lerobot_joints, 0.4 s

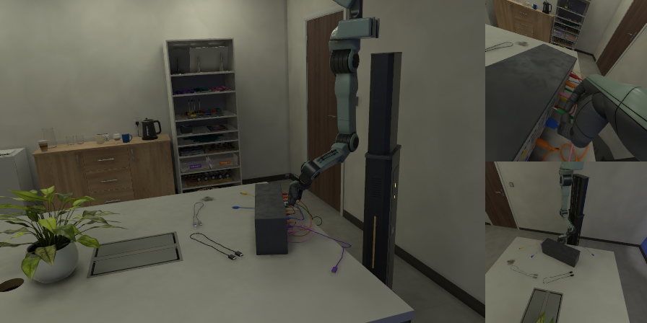R joints -78 -12 96 -36 -101 141, 276 229 867, 25 17 -95, 52 -85 -2, 0, tips 23 42 129, 25 65 131, 8 54 75, -13 52 68. Torso joints 843. Base. Camera -473 1823 1574, 52 -81 -26, -85 -53 -5
{"j1.pos": -78.2, "j2.pos": -11.6, "j3.pos": 96.3, "j4.pos": -36.1, "j5.pos": -101.0, "j6.pos": 140.7, "grip.pos": 0, "thumb_x.pos": 23.0, "thumb_y.pos": 42.5, "thumb_z.pos": 128.8, "index_x.pos": 25.0, "index_y.pos": 64.5, "index_z.pos": 131.2, "middle_x.pos": 8.5, "middle_y.pos": 54.4, "middle_z.pos": 75.3, "ring_x.pos": -13.3, "ring_y.pos": 52.0, "ring_z.pos": 67.6, "t1.pos": 842.7, "forward.pos": 0.0, "left.pos": 0.0, "turn_left.pos": 0.0}

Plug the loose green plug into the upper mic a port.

{"j1.pos": -77.2, "j2.pos": -11.0, "j3.pos": 95.6, "j4.pos": -36.3, "j5.pos": -100.4, "j6.pos": 139.9, "grip.pos": 0, "thumb_x.pos": 23.9, "thumb_y.pos": 49.4, "thumb_z.pos": 124.8, "index_x.pos": 26.3, "index_y.pos": 58.0, "index_z.pos": 127.4, "middle_x.pos": 8.5, "middle_y.pos": 53.7, "middle_z.pos": 75.2, "ring_x.pos": -13.3, "ring_y.pos": 52.0, "ring_z.pos": 67.7, "t1.pos": 842.7, "forward.pos": 0.0, "left.pos": 0.0, "turn_left.pos": 0.0}
